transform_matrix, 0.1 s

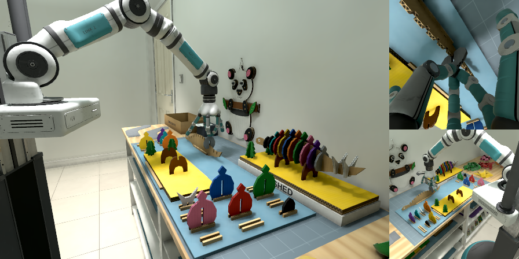R 626 297 125, 1 0 -100, 29 -96 0, 3, tips 0 -8 145, 89 -29 145, 6 8 146, -6 8 146, -100 -32 140. Base. Camera 435 -670 371, 12 97 -22, 99 -13 -1
matrix: 0.958 0.286 0.015 0.626 0.286 -0.958 0.004 0.297 0.015 0.000 -1.000 0.125; gripper: 0.003; thumb: 0.000 -0.008 0.145; index: 0.089 -0.029 0.145; middle: 0.006 0.008 0.146; ring: -0.006 0.008 0.146; little: -0.100 -0.032 0.140
base: 0.000 0.000 0.000

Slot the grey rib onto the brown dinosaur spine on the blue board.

matrix: 0.958 0.286 0.014 0.626 0.286 -0.958 0.004 0.297 0.015 0.001 -1.000 0.118; gripper: 0.004; thumb: 0.000 0.012 0.131; middle: -0.004 -0.009 0.133; ring: 0.005 -0.007 0.133
